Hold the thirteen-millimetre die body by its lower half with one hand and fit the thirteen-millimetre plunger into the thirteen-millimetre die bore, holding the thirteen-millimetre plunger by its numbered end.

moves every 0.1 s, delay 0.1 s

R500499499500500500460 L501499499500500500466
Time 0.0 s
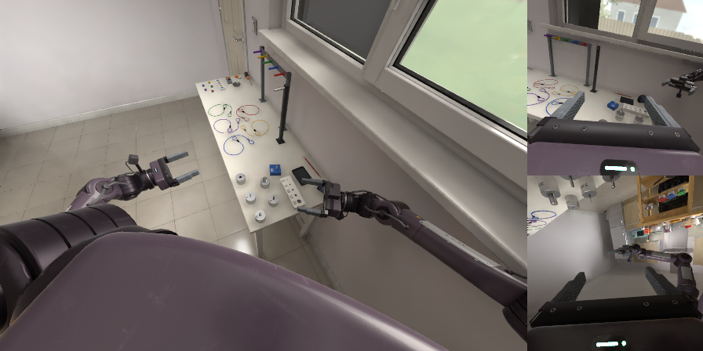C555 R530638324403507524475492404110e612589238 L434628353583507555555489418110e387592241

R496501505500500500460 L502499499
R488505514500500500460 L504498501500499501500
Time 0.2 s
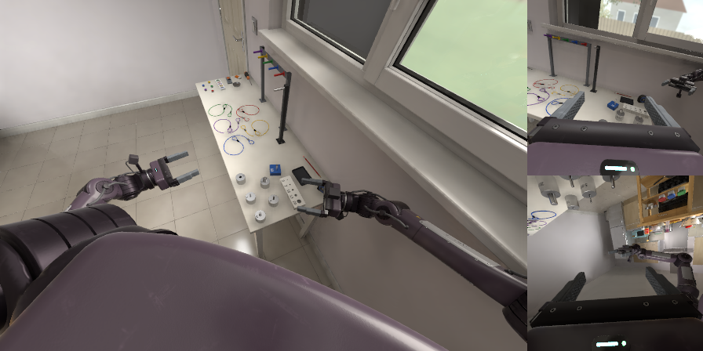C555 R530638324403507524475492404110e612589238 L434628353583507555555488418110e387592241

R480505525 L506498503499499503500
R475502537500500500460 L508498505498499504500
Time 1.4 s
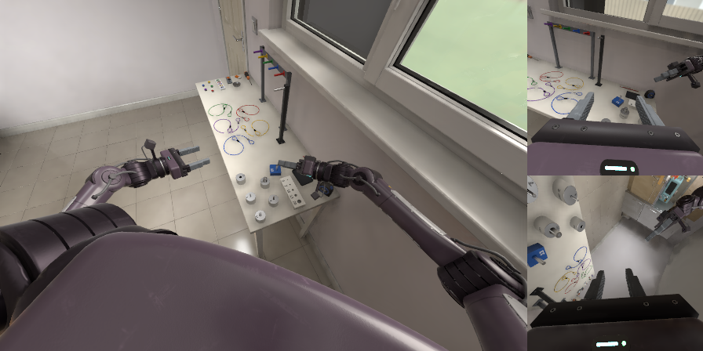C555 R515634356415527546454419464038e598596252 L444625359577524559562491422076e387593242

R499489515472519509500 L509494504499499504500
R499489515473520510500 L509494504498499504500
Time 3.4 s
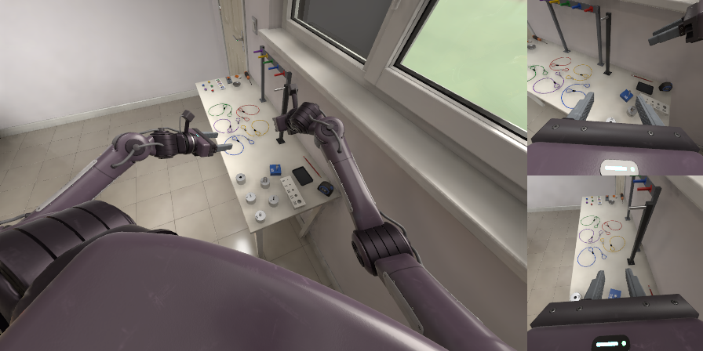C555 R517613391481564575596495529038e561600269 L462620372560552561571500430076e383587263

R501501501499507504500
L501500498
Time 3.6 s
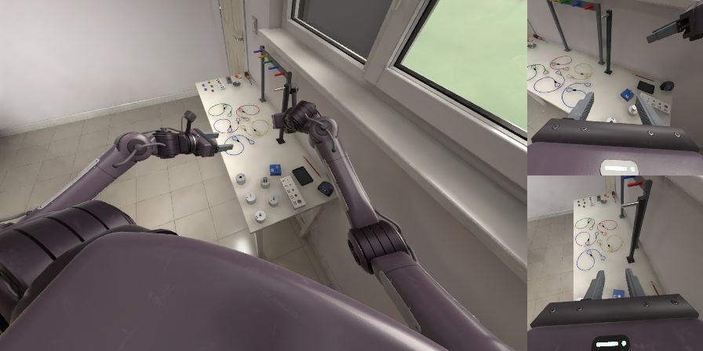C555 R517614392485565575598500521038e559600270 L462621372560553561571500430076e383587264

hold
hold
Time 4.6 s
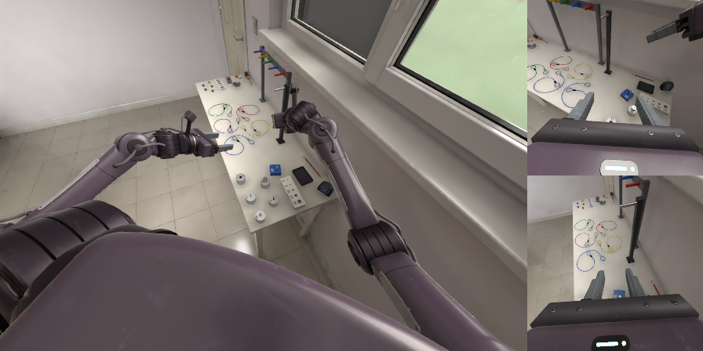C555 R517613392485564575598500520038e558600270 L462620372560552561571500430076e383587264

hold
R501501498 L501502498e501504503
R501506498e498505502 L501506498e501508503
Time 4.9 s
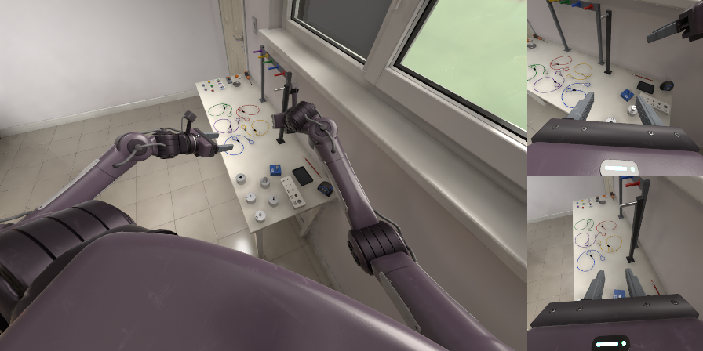C555 R517614392485564575598500520038e558600270 L462620372560553561571500430076e383587264

R501511498e498509502 L500510498e501512503
R500514499e498513502 L500514498e500515503
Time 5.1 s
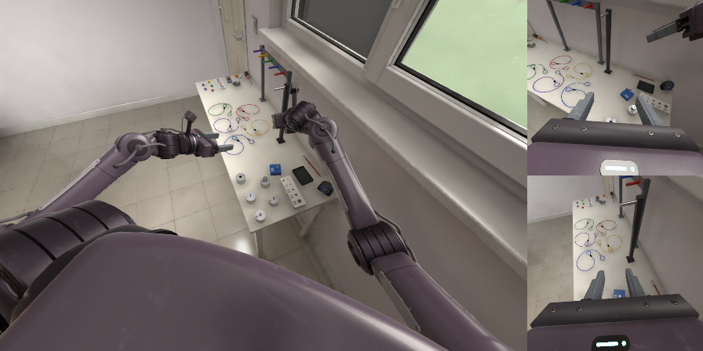C555 R517614392485564575598500520038e558600270 L463621372560553561571500430076e383587264

R500518499e498517502 L500518498e500519503
R500521498e499519502 L501521498e500521503
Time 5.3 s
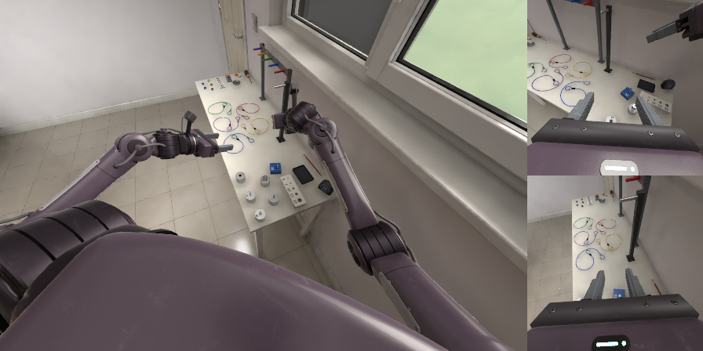C555 R517614392485564575598500520038e558601270 L462621371560553561571500430076e383588264

R501525498e500520501 L501525499e501521503
R501524498e499519501 L501524499e501521503
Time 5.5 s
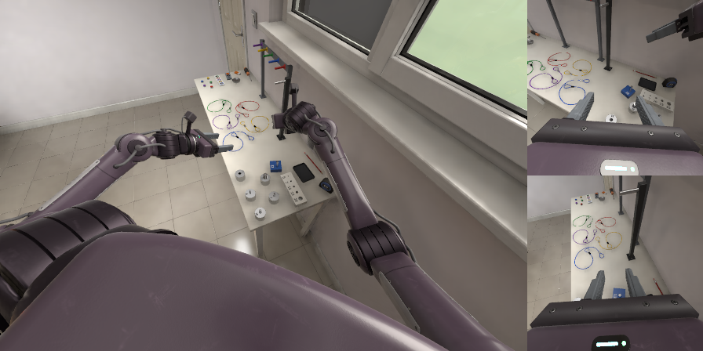C555 R517614392485564575598500520038e558600270 L462621371560553561571500430076e383587264

R501520498e499518502 L500520498e500520503
R501518498e499518502 L500518498e500520503
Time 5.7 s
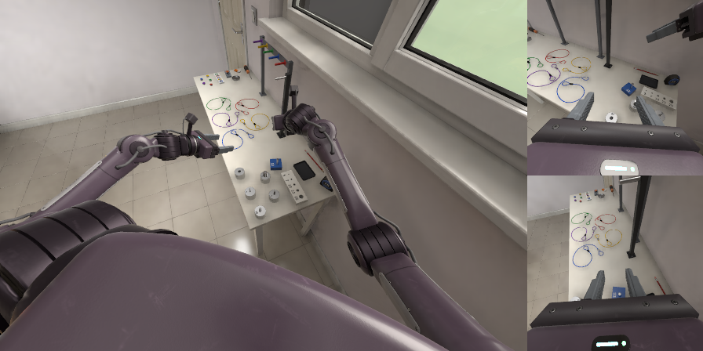C555 R517616392485564575598500520038e558600269 L463623372560553561571500430076e383588264

R501519498e499518502 L501519498e500520503
R501518498e498518502 L501518498e500519504
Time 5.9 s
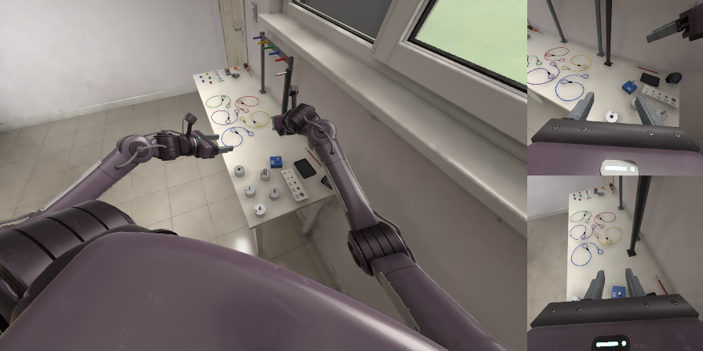C555 R517615392485564575598500520038e559600269 L462622371560553561571500430076e383588264

R501519499e498518502 L500518499e500519504
R500518499e498518502 L500518499e500520503
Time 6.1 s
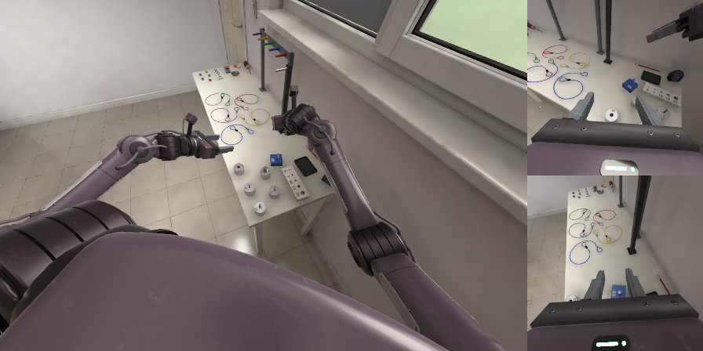C555 R517615392485564575598500520038e558600269 L463622371560553561571500430076e383588264

R500519498e499518502 L500519498e500520503
R500518498e499518502 L501519498e500520503
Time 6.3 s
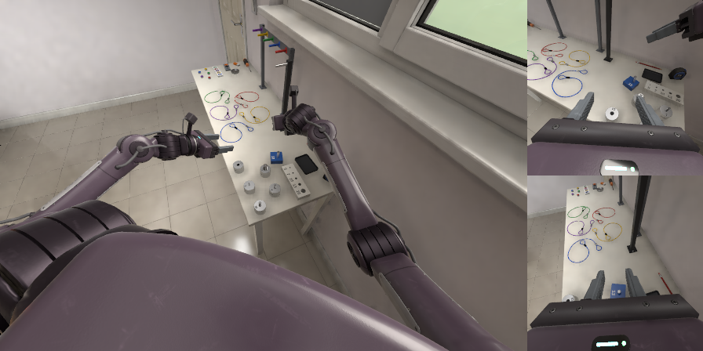C555 R517615392485564575598500520038e558600269 L462622372560553561571500430076e383588264

R501520498e499518502 L501520498e500520503
R501519499e499518502 L500519499e500520503
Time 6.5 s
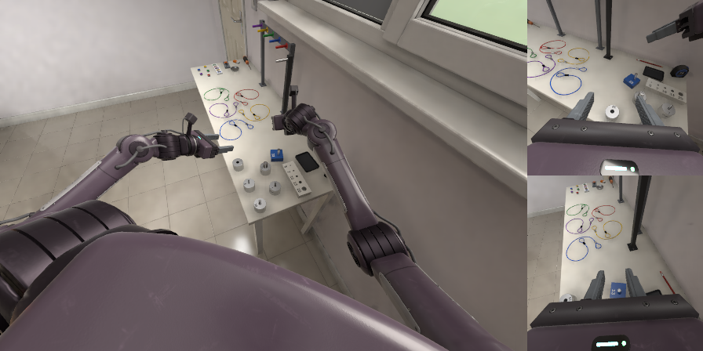C555 R517615392485564575598500520038e558600269 L462622371560553561571500430076e383588264

R501520499e499518502 L500519499e500520503
R500518498e499518502 L501518498e500520503
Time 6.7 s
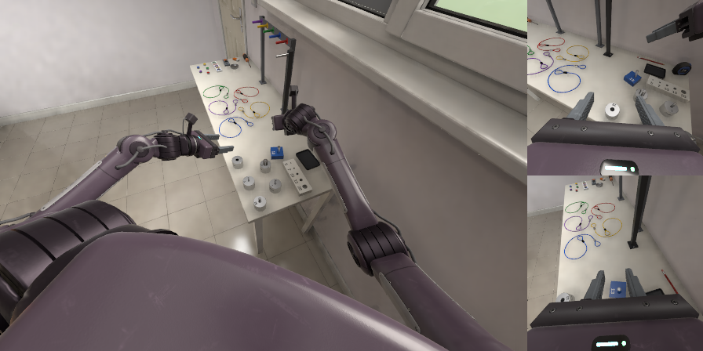C555 R517615392485564575598500520038e558600269 L462622372560553561571500430076e383588264

R501519498e499519502 L501519498e500520503
R501519498e499519502 L500519498e500521503
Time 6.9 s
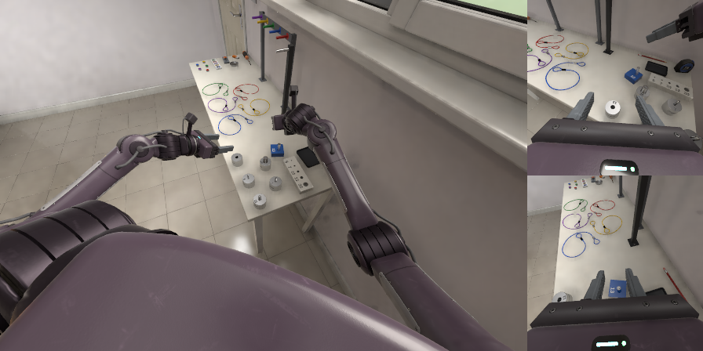C555 R516615392485564575598500520038e558600269 L463622372560553561571500430076e383588264

R501520498e498519502 L500519499e500521503
R500520499e498519502 L500520499e500520503
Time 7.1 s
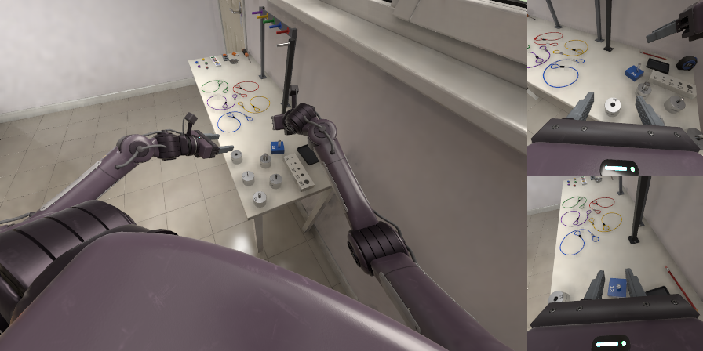C555 R517615392485564575598500520038e558600270 L462622372560553561571500430076e383587264

R500520499e499519502 L500521498e500520503
R500520498e499519502 L501521498e500521503
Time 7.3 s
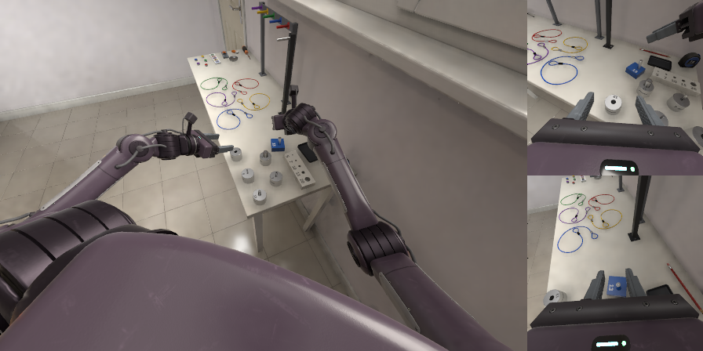C555 R517615392485564575598500520038e558600269 L462622372560552561571500430076e383587264

R501520498e499519501 L501520499e501521503
R501519498e499518501 L500518499e500520503
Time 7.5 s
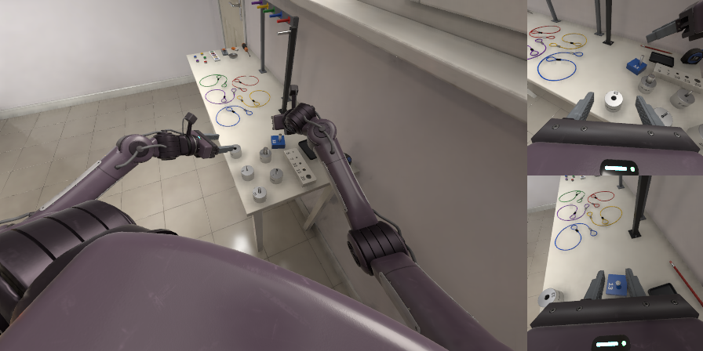C555 R516615392485564575598500520038e558600270 L463622372560553561571500430076e383587264

R501518499e499518502 L500517498e500519503
R501516499e498518503 L501515498e500519503
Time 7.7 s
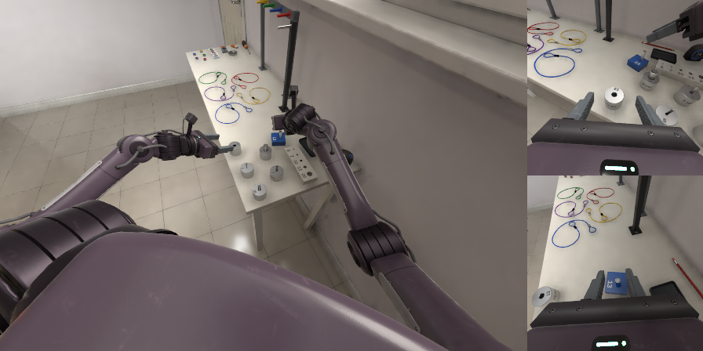C555 R517615392485564575598500520038e558600269 L462622372560553561571500430076e383588264

R500512499e498516503 L500512499e500518504
R500507498e498510503 L500508499e500512503
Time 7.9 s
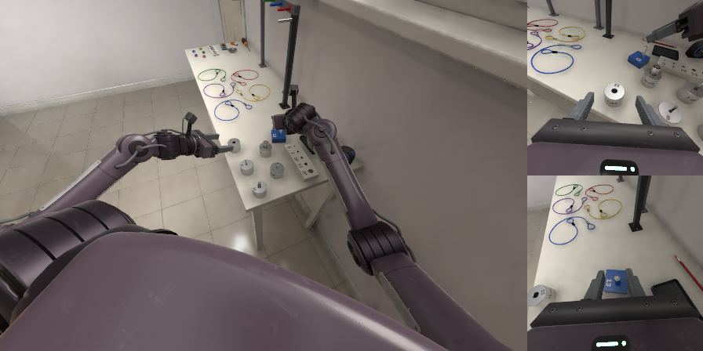C555 R517615392485564575598500520038e558600270 L463621372560552561571500430076e383587264

R500503498 Le500504503
hold
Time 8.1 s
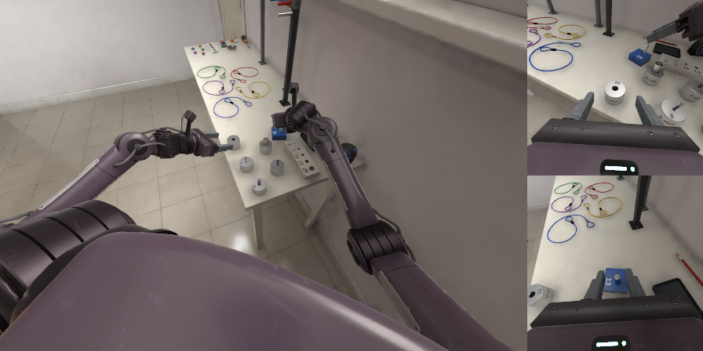C555 R517613392485564575598500520038e558600270 L462620372560553561571500430076e383587264

hold
hold
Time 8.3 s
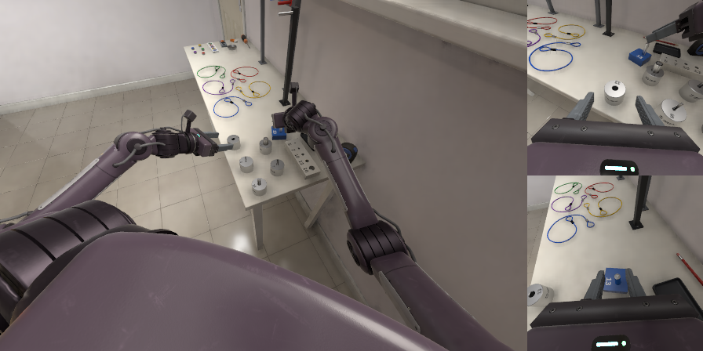C555 R517613392485564575598500520038e558600270 L462620372560552561571500430076e383587264

R502505498 L504507502
R502510498 L507514506499499500500
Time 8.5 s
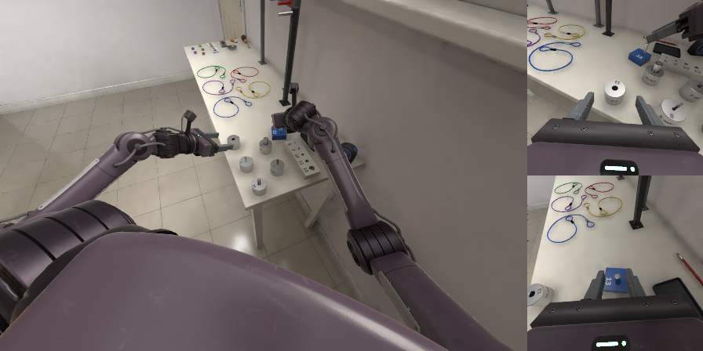C555 R517613392485564575598500520038e558600270 L462620372560553561571500430076e383587264

R502513501 L510518510
R502513503500501500500 L512518511500500501500
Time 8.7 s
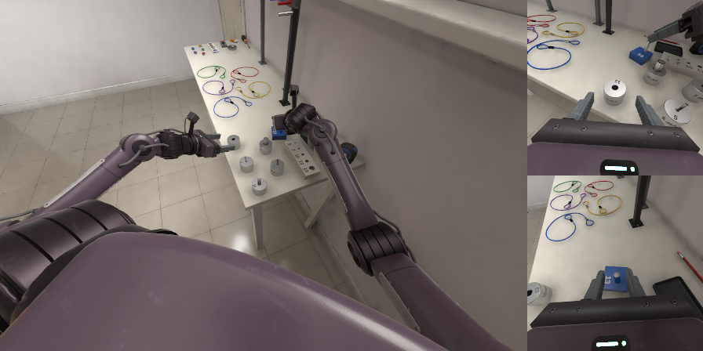C555 R517616392485564575598500520038e559601269 L464623373559553561572500430076e384587267

R501511504 L511515510
R500508504 L509511508
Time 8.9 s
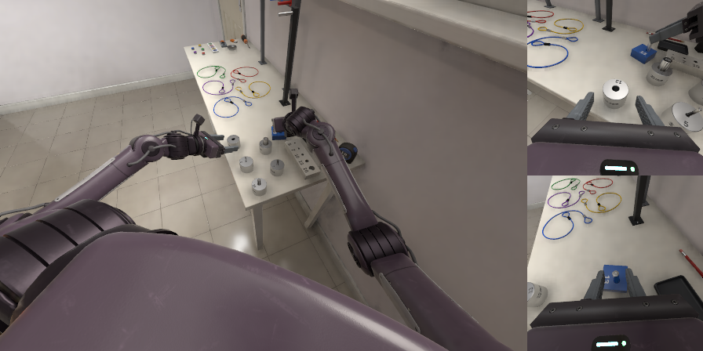C555 R517618392485564575598500520038e558600269 L466627375559553561572500430076e385588270

R500504503 L507507505
R499502502 L504503502
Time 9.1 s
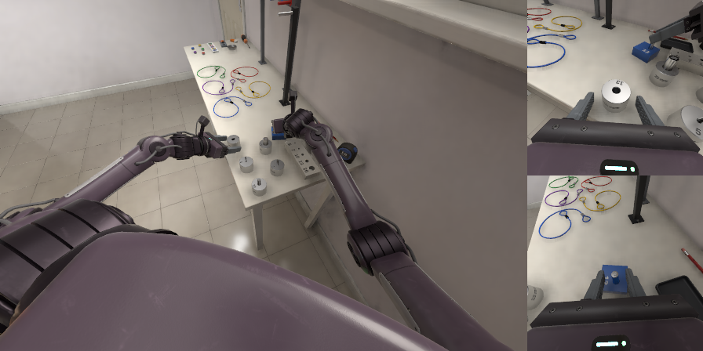C555 R517621394485565575598500519038e558600270 L469630378559554561572500430076e386589273

L502501500
hold
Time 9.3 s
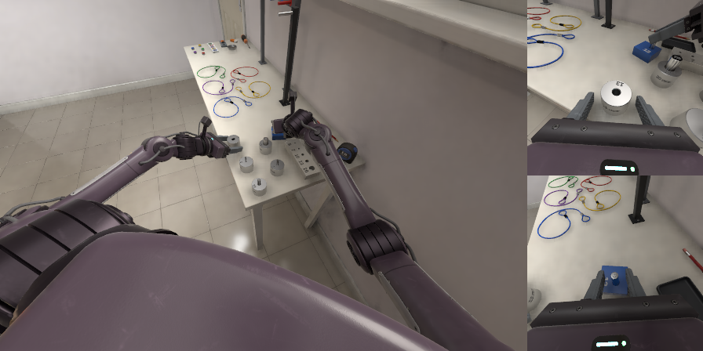C555 R517622395485564575598500519038e558599270 L470631379559553561572500430076e386589274

hold
R501499498500500500462 L500498498500500500460
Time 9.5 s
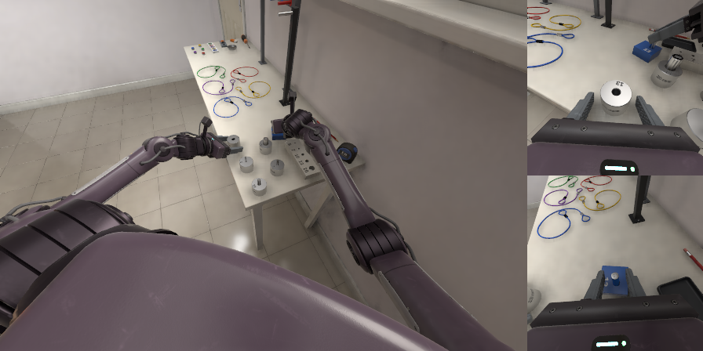C555 R517622395485564575598500519038e558599270 L470632379559553561572500430076e387590274

L500499498500500500460
L501499499500500500460
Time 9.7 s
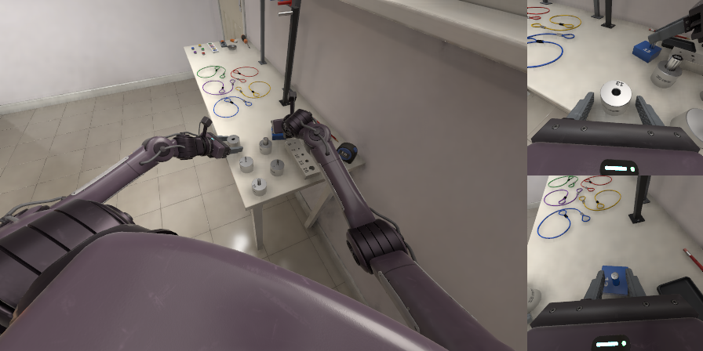C555 R517622395485565575598500519038e558599270 L470632379559553561572500430076e386589274

R500499499
L500499499500500500460
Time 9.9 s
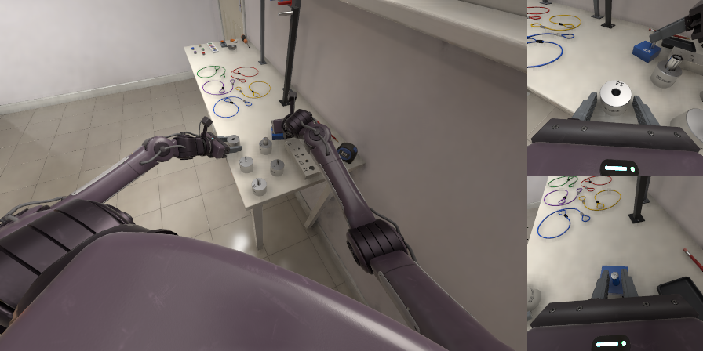C555 R517622395485565575598500519014e558599270 L470632379559553560572500430058e387590274

L500499498500500500460
L500499498500500500490
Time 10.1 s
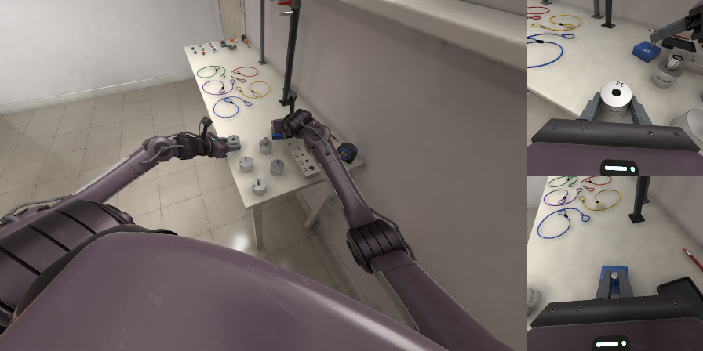C555 R517622395485565575598500519012e558599270 L470632379559554561572500430050e386590274

L500499498500500500490
L500499498500500500490
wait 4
Re504495504
Re512489508
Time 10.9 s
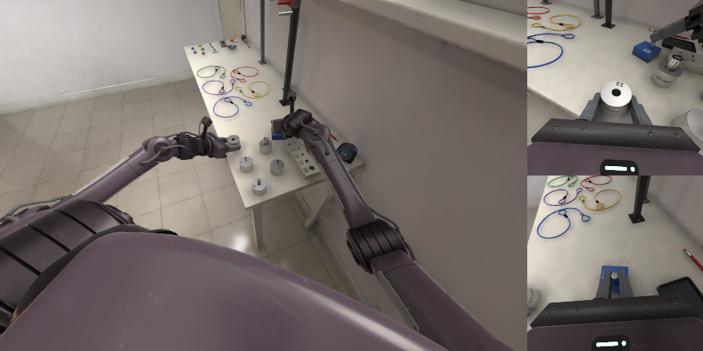C555 R517622395485565575598500519012e558599270 L470632379559553561572500430050e386590274

Re517484510
Re517481511
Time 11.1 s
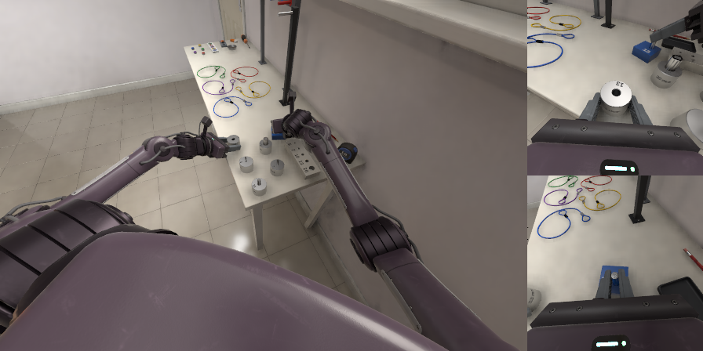C555 R516622395485564575598500519012e560597272 L470632379559553561572500430050e386589274

Re516479511
Re514478511
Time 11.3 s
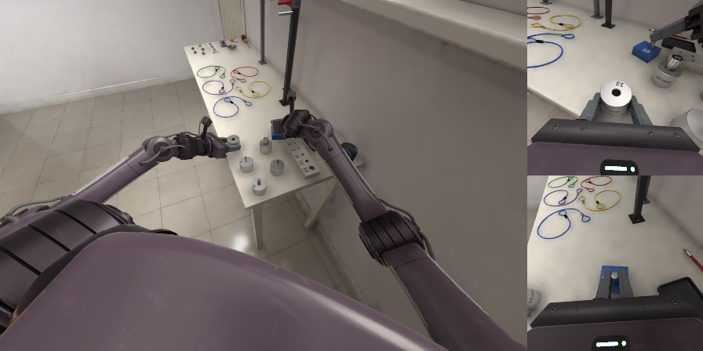C555 R516622395486564575598500519012e565594273 L470632379559553561572500430050e386589274

Re512477511
Re510476510
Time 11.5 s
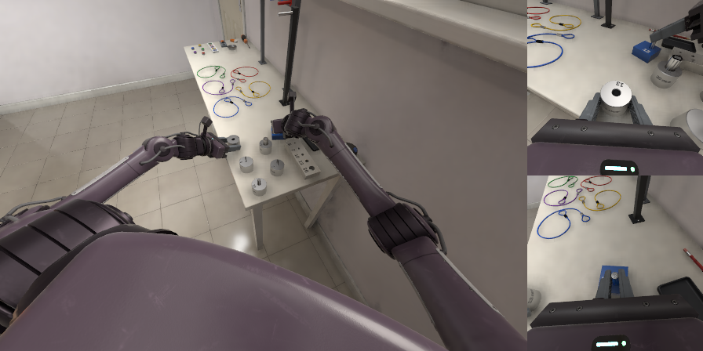C555 R517622395485564575598500519012e568589276 L470632379559553561572500430050e386590274

Re508475510
Re506474510
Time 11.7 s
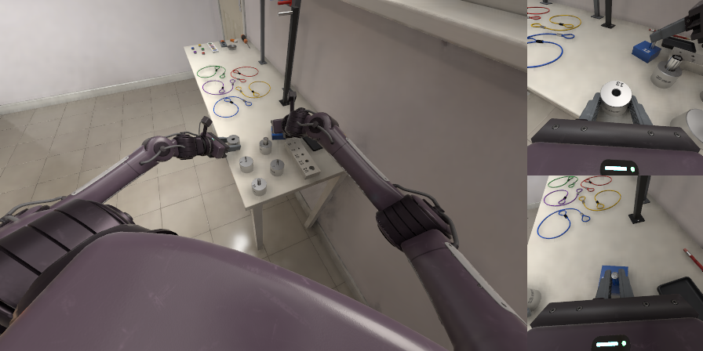C555 R517622395485564575598500519012e571584278 L470632379559553561572500430050e386590274

R501497498e504477508
R501494498e501486505
